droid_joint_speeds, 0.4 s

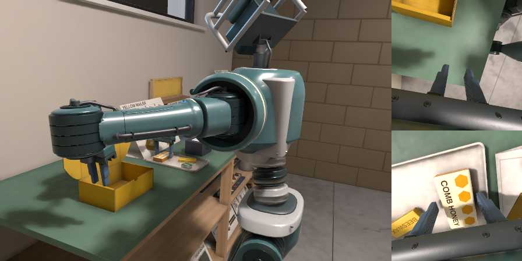R joints 63 39 -66 42 71 -80 -87, 571 -433 28, -1 -1 -100, 100 -4 -1, 72. L joints 86 59 -92 113 93 -78 -38, 415 219 162, -2 -18 -98, -100 1 1, 30. Torso joints 449. Base. Camera -160 870 526, 38 -89 -24, -91 -40 5

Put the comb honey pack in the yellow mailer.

[-0.01, 0.00, 0.00, -0.01, 0.00, 0.01, 0.00, 0.71, 0.00, 0.00, 0.00, 0.00, 0.00, 0.00, 0.00, 0.73, 0.000, 0.000, 0.000, 0.000]
